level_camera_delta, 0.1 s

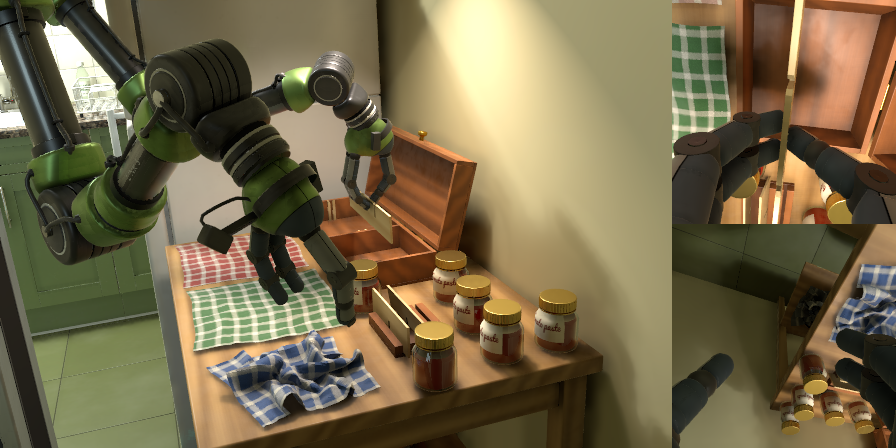R -42 288 611, 19 97 17, -67 0 75, 72, tips 0 -45 145, 12 44 147, -12 44 147. L 35 368 1187, -7 100 -2, 96 7 28, 0, tips 0 8 144, 12 -6 146, -12 -6 146. Base. Camera 522, -2 33 94, 100 7 0

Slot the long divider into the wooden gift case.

R500500500500500500499t500500500i500501500m500501500 L491503551500500500500t500476486i500522487m500522488 B500500500
